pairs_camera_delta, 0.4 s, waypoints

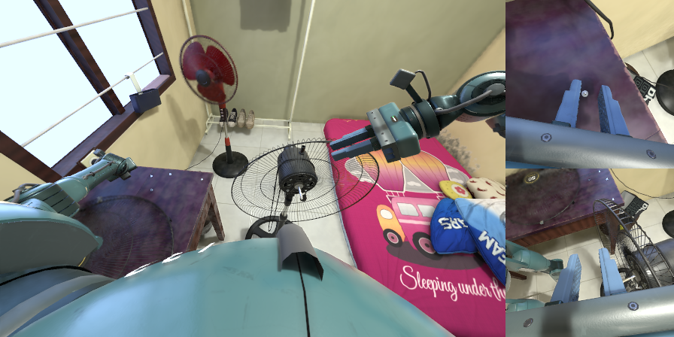R 188 -41 380, -75 31 58, 20 -73 65, 24. L -596 21 793, -47 19 86, 68 -54 49, 23. Base. Head 11 49. Camera 1396, 0 -66 -75

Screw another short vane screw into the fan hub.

R: position x=+0 y=+0 z=+0 rotation rx=+0.0 ry=+0.1 rz=-0.1 | L: position x=-6 y=+5 z=+7 | base forward=+0 left=+0 turn_left=+0.0 | head pan=+0.0 tilt=-0.2
